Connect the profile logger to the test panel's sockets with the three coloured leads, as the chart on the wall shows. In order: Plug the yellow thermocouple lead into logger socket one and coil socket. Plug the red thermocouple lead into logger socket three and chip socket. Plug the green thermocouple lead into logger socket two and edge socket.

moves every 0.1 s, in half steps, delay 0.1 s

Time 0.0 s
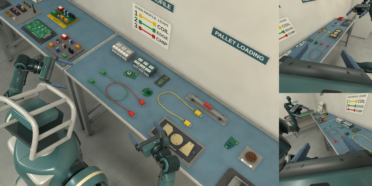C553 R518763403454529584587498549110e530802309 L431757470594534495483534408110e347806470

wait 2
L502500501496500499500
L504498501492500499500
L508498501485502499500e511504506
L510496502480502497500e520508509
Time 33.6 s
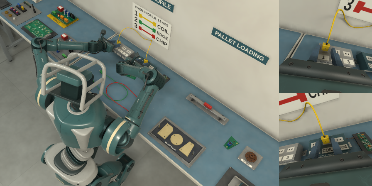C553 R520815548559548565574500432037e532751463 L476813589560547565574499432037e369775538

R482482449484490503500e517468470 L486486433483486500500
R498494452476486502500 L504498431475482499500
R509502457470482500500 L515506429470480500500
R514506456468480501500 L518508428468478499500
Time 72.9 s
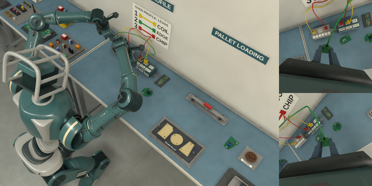C553 R510773513530590531539518410023e504731422 L476773562529590532541518411023e386732537

R563492589503472475500 L537492569501474475500
R561492588503472475500 L535490568501474475500
R562492587503472474500 L535492568503474475500
R557498583503472474500 L532498563504474476500
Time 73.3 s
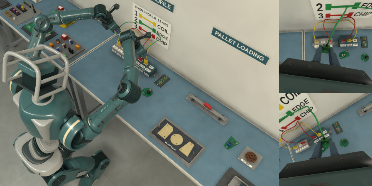C553 R521772529537585538557512418023e503735432 L483771575537585537557511419023e389735539

R550506574505476474500 L529508555506476477500
R539522557510480474500 L520522544509482476500
R529536543513484475500 L512536532511486474500
R516556525516490474500e513508488 L502556518516490474500e466512524
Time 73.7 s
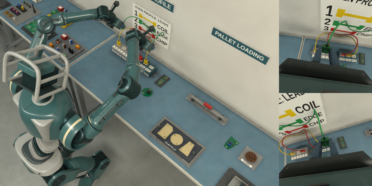C553 R531775542546575548570503429023e503740441 L488774585544576548571503429023e392738540

R507570511520494475500e513502481 L499570504520494475500e462524533
R495584496523496477500e523514477 L492584493523498477500e461540543
R490590488525498479500e534534483 L488588487523500477500e466556547
R488590487523498478500 L490586488523500478500e479558541
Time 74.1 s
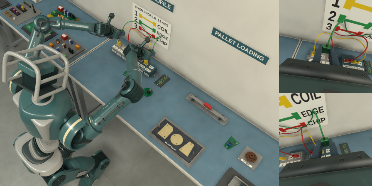C553 R532791544555558560573500432023e506742438 L487790586554560559573501432023e385742547

R492582493521498482500 L494580494520500480500e493554531
R499566504515498488500 L504566499516500487500e508546520
R510552512509500493500 L511552510509500493500e517538512
R512534515 L512534513
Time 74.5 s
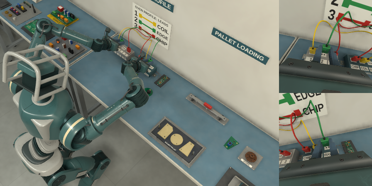C553 R531807543561544567574500433023e512751439 L487806584560545566573500432023e383754554

R510522512 L510522512501500498500
R506510506 L506510506
hold
hold
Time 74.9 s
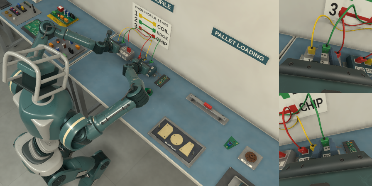C553 R533811545561542567574500432023e512756442 L488810587561544566574500432023e385758555

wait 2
R500502500 L499502502
R499504502 L501506503
R501508503 L502510501497500501500
R501512504499500502500 L503514499
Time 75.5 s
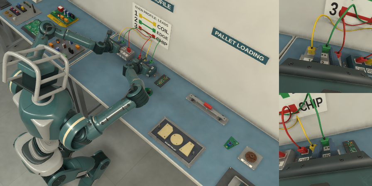C553 R533812545561542567574500432023e513756442 L488811587561544566574500432023e386759555

R499514502 L500514500497500501500
R499512502 L500514500
R500512500 L500512500
R500516500 L500514500
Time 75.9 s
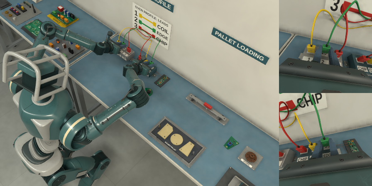C553 R533814546561543567574501432023e513758443 L489814587561545565574499432023e386760555

R500522500 L501520503
R501532503499500502500 L501530503497500501500e508510501
R502542505496500505500 L502540505496500505500
R506548506494500506500 L504546506494500506500
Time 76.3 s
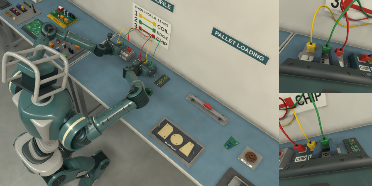C553 R533816545562541567573501432023e513760443 L489816587561545566574499432023e387762555

R505554508 L506550506
R505550508494498506500 L505548508
R505550508 L505550508493502508500
R505548508 L505548508
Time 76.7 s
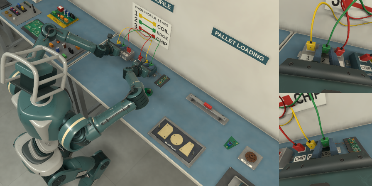C553 R533817545561541567573501432023e514762444 L489817587561544566574499433023e388763556

R504536508492500505500e495500507 L504536506494502506500
R502522505494500504500e495492502 L503522503494500504500
R501510503497500503500e496490499 L501508503497500503500
R499498502497500501500 L499498502
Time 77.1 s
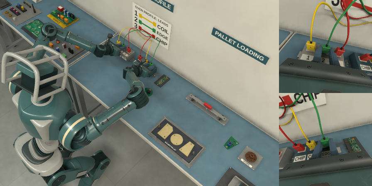C553 R533817545561542567573501432023e513761444 L489817587561545566574499432023e387763556

R499496502 L499494502
L499496502500500500500
R499500502 L499498502
R501502503 L499502502
